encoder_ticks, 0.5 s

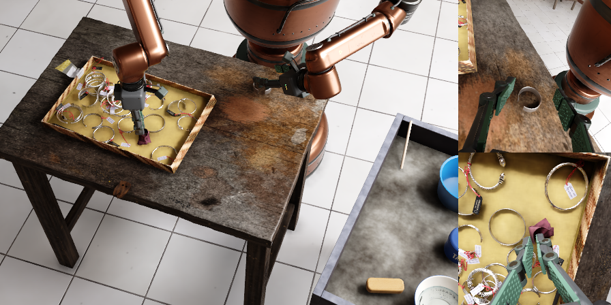R joints 19 129 -52 118 117 -44 117, 323 -655 46, 1 -1 -100, 89 -45 1, 9. L joints 90 3 -68 66 133 -92 91, 351 -243 87, -81 -13 -58, -16 99 0, 72. Torso joints 326. Camera 1446 -956 1459, -53 28 -80, 46 89 0
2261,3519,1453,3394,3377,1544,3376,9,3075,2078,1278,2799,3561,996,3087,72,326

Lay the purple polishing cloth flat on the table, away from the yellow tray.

2321,3589,1463,3383,3468,1462,3315,1,3117,2086,1302,2764,3594,956,3089,72,326
